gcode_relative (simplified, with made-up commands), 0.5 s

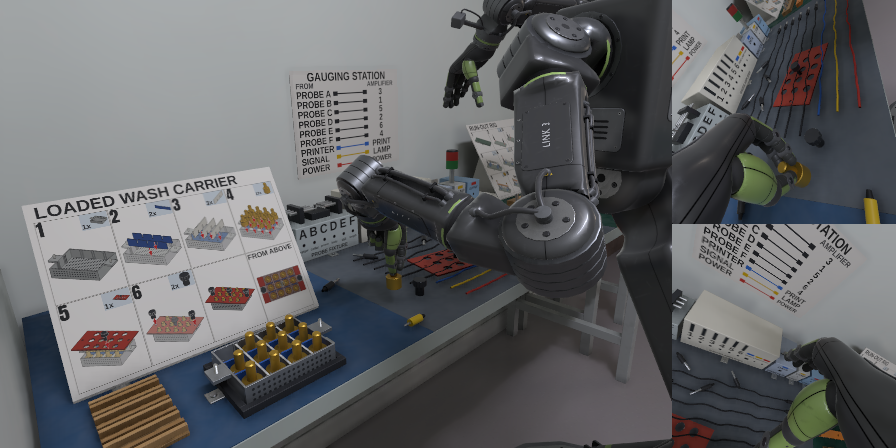R 424 51 363, 0 0 -100, 100 0 0, 96, tips 15 -12 123, 21 106 124, 4 106 125, -13 107 122, -28 104 102. L 210 376 80, 5 -5 -100, -72 69 -7, 6, tips 15 -39 123, 23 -57 124, 6 -62 124, -10 -40 61, -21 -40 55. Base. Camera -444 750 394, 89 -36 -29, -39 -92 -6

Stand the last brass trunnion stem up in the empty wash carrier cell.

T1 G91 G1 X-0.2 Y0.4 Z0.0
T2 G91 G1 X-16.3 Y79.9 Z49.4 A0.0 B0.1 C4.2 S0.0
T2 M100 (thumb) 0.7 -5.6 -2.2
T2 M100 (index) -0.3 2.5 -0.6
T2 M100 (middle) -0.6 4.2 -0.7
T2 M100 (ring) 0.1 -0.9 -2.5
T2 M100 (little) -0.3 -1.5 -2.8
